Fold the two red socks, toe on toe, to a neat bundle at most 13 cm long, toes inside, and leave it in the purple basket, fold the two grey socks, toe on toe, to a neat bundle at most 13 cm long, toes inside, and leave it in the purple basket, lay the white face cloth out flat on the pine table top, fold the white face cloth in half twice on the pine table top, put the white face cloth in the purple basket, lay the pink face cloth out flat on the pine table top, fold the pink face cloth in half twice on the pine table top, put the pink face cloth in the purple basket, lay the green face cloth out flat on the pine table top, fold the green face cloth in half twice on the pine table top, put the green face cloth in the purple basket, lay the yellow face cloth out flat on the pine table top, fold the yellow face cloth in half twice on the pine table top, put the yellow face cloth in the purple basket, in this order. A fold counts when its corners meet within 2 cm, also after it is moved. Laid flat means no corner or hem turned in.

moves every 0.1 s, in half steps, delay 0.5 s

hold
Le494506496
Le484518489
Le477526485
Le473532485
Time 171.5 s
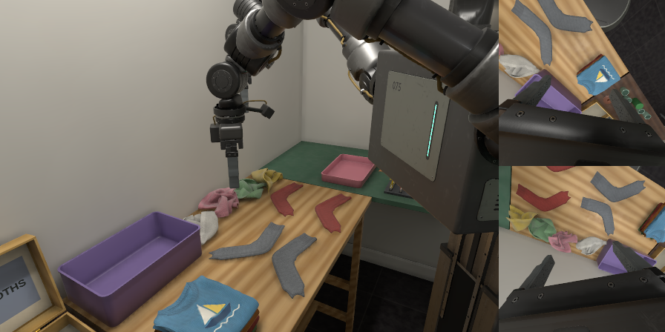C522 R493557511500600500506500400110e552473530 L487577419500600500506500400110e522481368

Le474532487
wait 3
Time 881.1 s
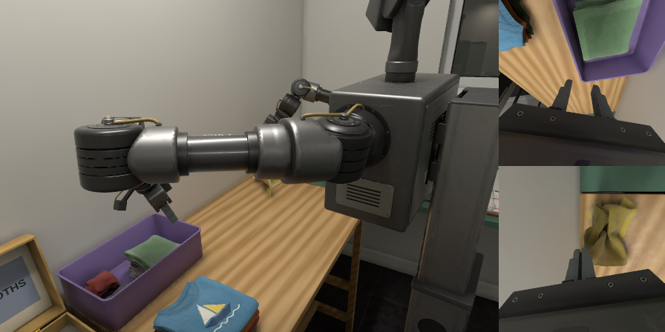C522 R513616598453586520583550476003e604571576 L441617447528590534443487581037e443543367

R508430432501510480500e454366456 L561508524511492486500
R508432432501510480500e452376446 L561508522511492486497
R509434430503512480500e452384438 L559508524511492486500
R507440430503512482500e450398432 L559508524510492488500
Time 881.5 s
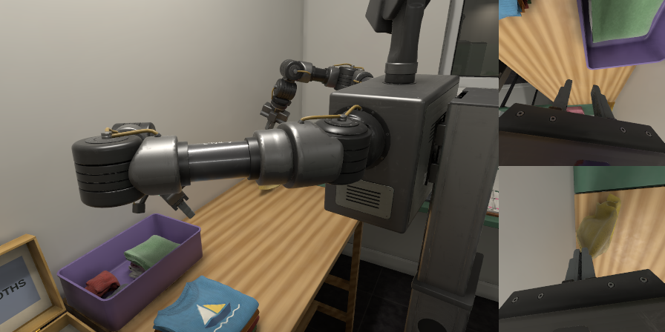C522 R514600586467591525587540470003e596547577 L452617451533585542438486577037e444547363

R507448428503512482500e451410428 L559508524510494488500
R507458426503510482500e451422426 L557510524510494488500
R505474418503510482500e445432420 L555514528512492486500
R501486412503510482500e443440414 L551518528511492486500
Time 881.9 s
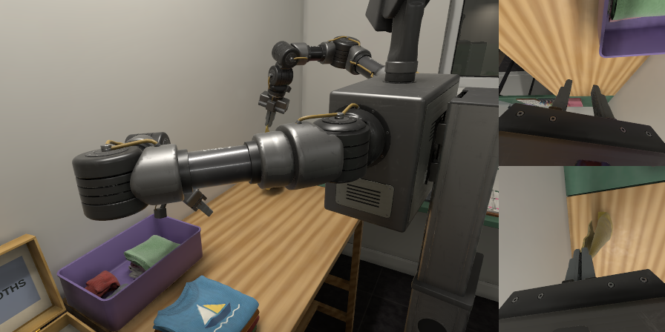C522 R516587573480594529589530464003e588520569 L464619456538579549433487573037e444552361

R498494402503510482500e442442402 L549522526511492486500
R498496400503510482500e444442392 L547524528511492486500
R498496398503510484500e448446384 L547526526512492486500
R500496402503510484500e452456380 L545526526512492488500
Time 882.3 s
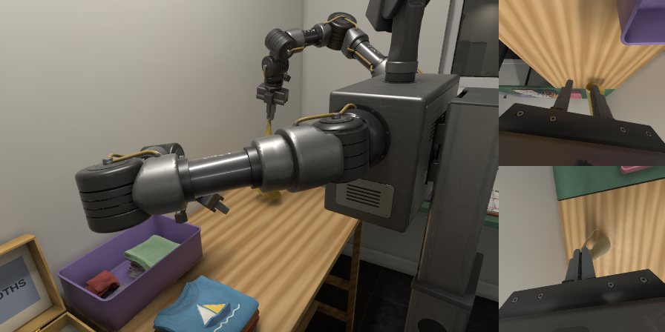C522 R517577559494594532588520458003e578501556 L475620461541572556428488569034e444557361

R499496408503510484500e454476394 L543526526510492488500
R499500416501510484500e455496418 L539526525510494488500
R499514430500506488500 L531528525508494490500
R498530444500504494500 L525530523506494492500
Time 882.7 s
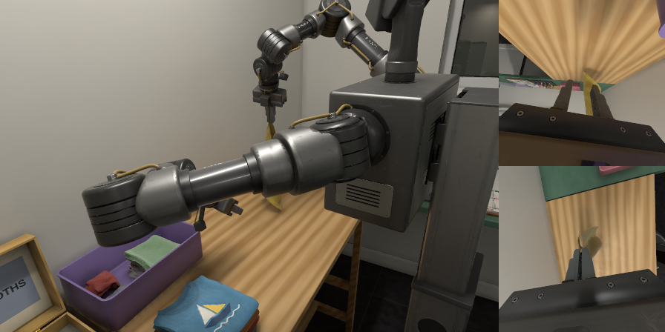C522 R516576540507594534587511452003e567490537 L485625467545563563424490564034e445564362

R500544454500502496500 L523528521506496492500
R500550458 L523526521506496492500
R499550464498502496500 L519524517506496492500
R497542470 L514520512504496494500
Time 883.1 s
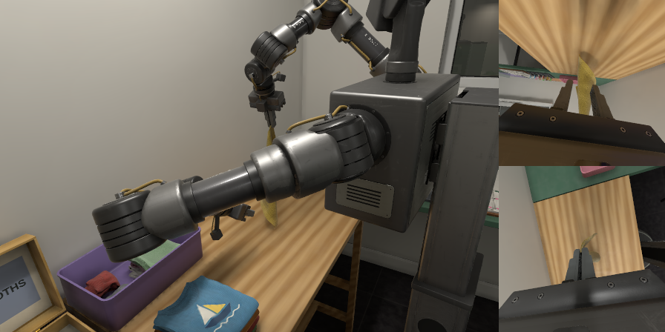C522 R516576522519592535584503446003e558484516 L493630471546555570420492560034e446573364

R499524482500502498500 L508512506
hold
R502500500 L502500500
hold
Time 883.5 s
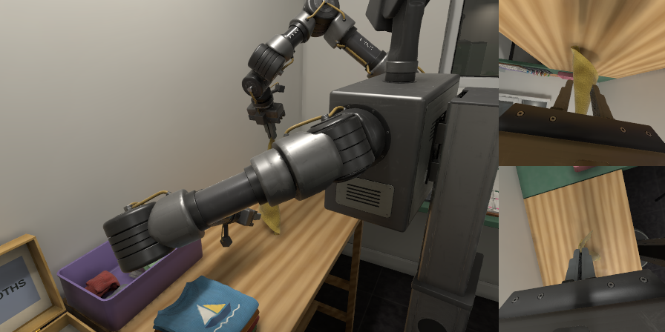C522 R516584513522591535584501445003e551489511 L498636476547550573418494557034e448581367

hold
hold
L500500500502500500500
hold
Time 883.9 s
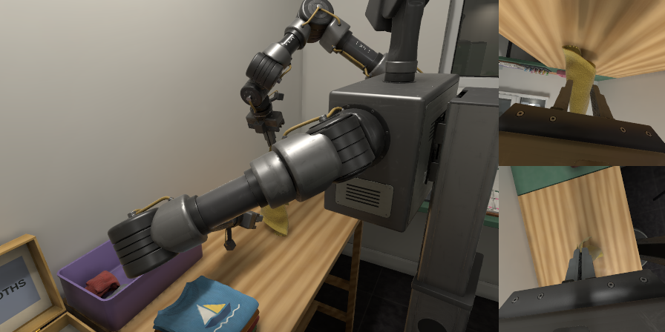C522 R516589510524591535583500445003e547493510 L499638477547547575417495556034e449584368

hold
hold
hold
hold
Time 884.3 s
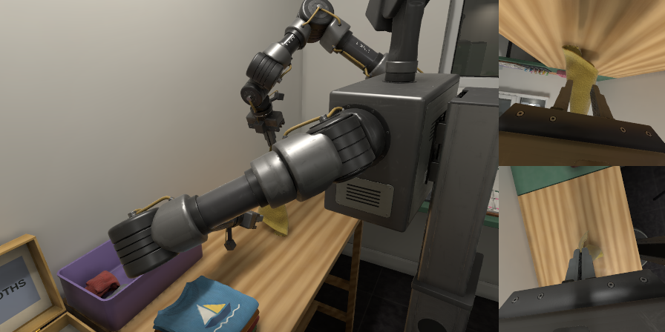C522 R516589510524591535583500445003e547493510 L499638477547548575417495556034e449584368

hold
hold
hold
hold
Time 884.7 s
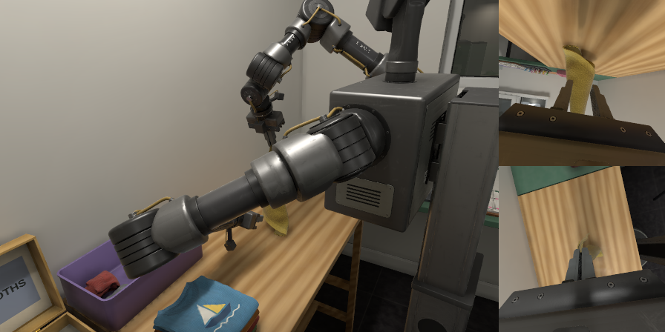C522 R516589510523591535583500445003e547493510 L499638477547547575417494555034e449585368

hold
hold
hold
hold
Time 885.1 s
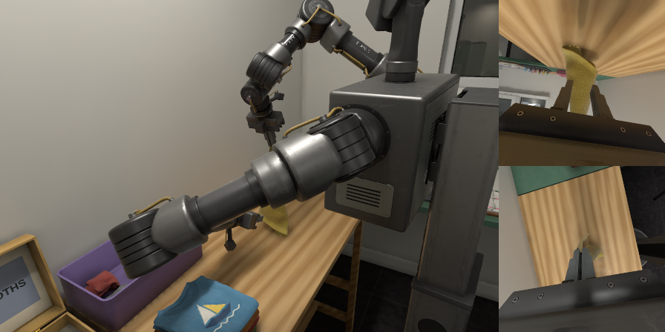C522 R516589510523591535583500445003e547493510 L499638477547547575417494555034e449585368

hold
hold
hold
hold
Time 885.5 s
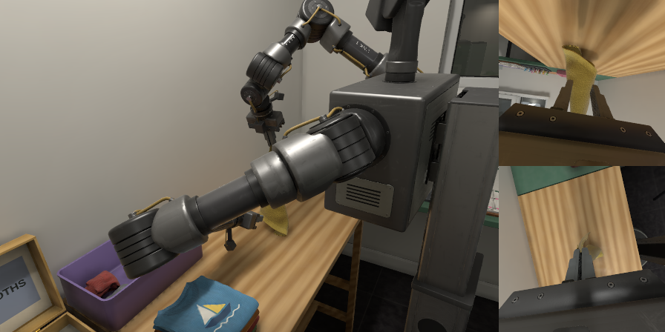C522 R516589510523591535583500445003e547493510 L499638477547547575417494555034e449585368

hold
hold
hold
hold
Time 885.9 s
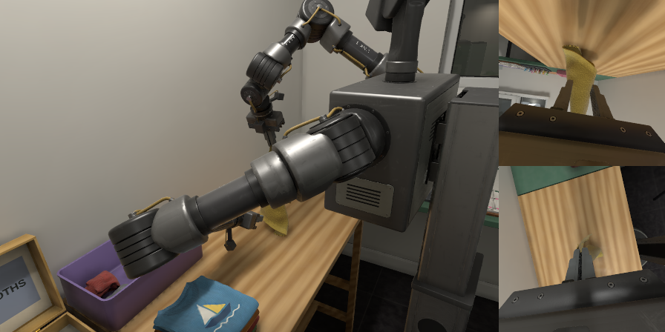C522 R516589510523591535583500445003e547493510 L499638477547547575417494555034e449585368

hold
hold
R500496500500486500500
R500492502498472500500
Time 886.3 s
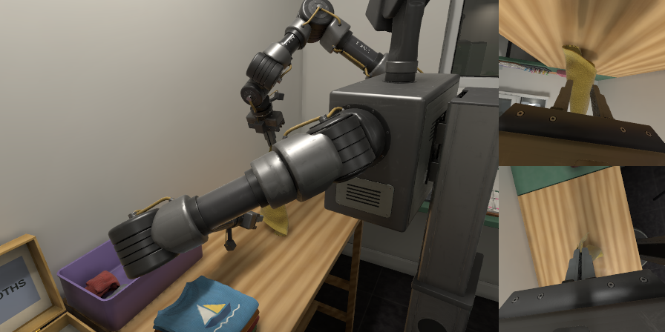C522 R516589510523591535583500445003e547493510 L499638477547547575417494555034e449585368

R500486502498462500500
R502484502498462500500e522472495
R500480502500462500500
R500480500500462502500
R500480500498462502500
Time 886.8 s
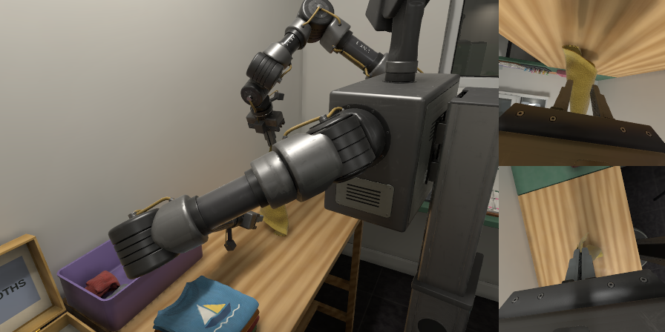C522 R516589510523591536585500447003e547492510 L499638477547547575417494555034e449585368

R500480500498460500500
R502478502500460500500
R502480502500462500500
R500482500498462500500
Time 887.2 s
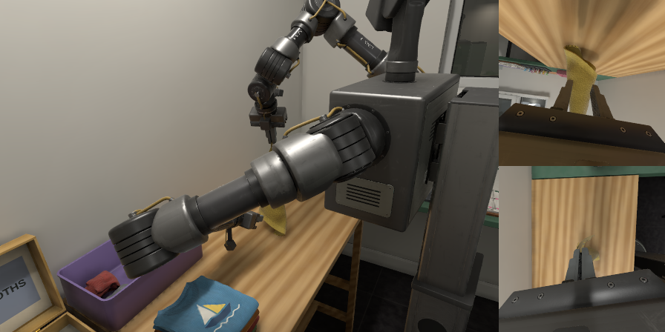C522 R516586510513591539595499470003e551487509 L499638477547547575417494555034e449585368

R500486500498462500500
R500490502498460500500
R500492504498458500500e527486517
R498494502498458500500
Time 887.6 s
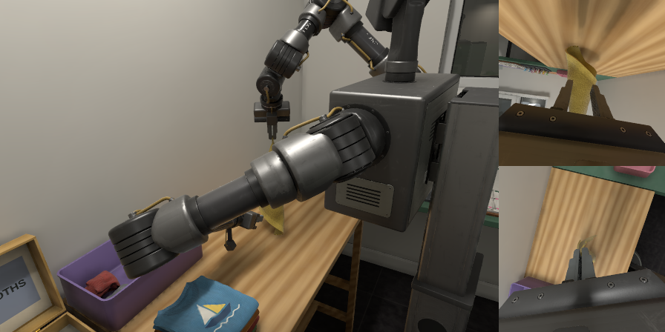C522 R516582510502591541600500496003e557483511 L499638477547547575417494555034e449585368

R500494502498458500500
R500496502498458500500
R500496504498458500500
R500496504500458500500
